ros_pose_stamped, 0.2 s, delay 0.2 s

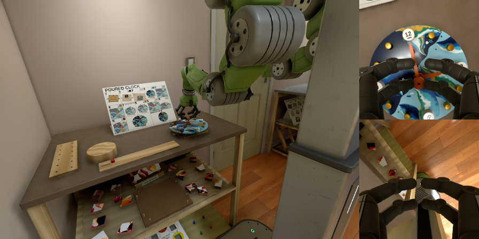R 438 -315 951, 0 0 -100, -57 -82 0, 5, tips 18 -11 131, 18 10 131, -18 11 131, -18 -11 130. L 481 79 916, 33 -10 -94, -29 -96 0, 13, tips 19 15 130, 18 -14 131, -18 -15 131, -18 15 130. Base. Camera -230 537 1211, 81 -47 -34, -51 -86 -5
right_pose: {position: {x: 0.4381, y: -0.3153, z: 0.9511}, orientation: {x: 0.955, y: -0.297, z: -0.001, w: 0.001}}
right_gripper: {position: 0.0050}
right_thumb: {thumb_x: 0.0184, thumb_y: -0.0105, thumb_z: 0.1306}
right_index: {index_x: 0.0184, index_y: 0.0104, index_z: 0.1306}
right_middle: {middle_x: -0.0184, middle_y: 0.0106, middle_z: 0.1306}
right_ring: {ring_x: -0.0184, ring_y: -0.0106, ring_z: 0.1304}
left_pose: {position: {x: 0.4807, y: 0.0793, z: 0.9159}, orientation: {x: 0.974, y: -0.144, z: 0.173, w: 0.025}}
left_gripper: {position: 0.0128}
left_thumb: {thumb_x: 0.0188, thumb_y: 0.0147, thumb_z: 0.1305}
left_index: {index_x: 0.0184, index_y: -0.0141, index_z: 0.1305}
left_middle: {middle_x: -0.0184, middle_y: -0.0149, middle_z: 0.1306}
left_ring: {ring_x: -0.0184, ring_y: 0.0148, ring_z: 0.1304}
base: {forward: 0.0000, left: 0.0000, turn_left: 0.000}

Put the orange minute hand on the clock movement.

right_pose: {position: {x: 0.4382, y: -0.3154, z: 0.9509}, orientation: {x: 0.955, y: -0.297, z: 0.000, w: 0.001}}
right_gripper: {position: 0.0053}
right_thumb: {thumb_x: 0.0184, thumb_y: -0.0105, thumb_z: 0.1305}
right_index: {index_x: 0.0184, index_y: 0.0100, index_z: 0.1306}
right_middle: {middle_x: -0.0184, middle_y: 0.0108, middle_z: 0.1306}
right_ring: {ring_x: -0.0184, ring_y: -0.0105, ring_z: 0.1304}
left_pose: {position: {x: 0.4809, y: 0.0794, z: 0.9047}, orientation: {x: 0.974, y: -0.144, z: 0.173, w: 0.025}}
left_index: {index_x: 0.0184, index_y: -0.0143, index_z: 0.1304}
left_middle: {middle_x: -0.0184, middle_y: -0.0102, middle_z: 0.1287}
left_ring: {ring_x: -0.0184, ring_y: 0.0091, ring_z: 0.1278}
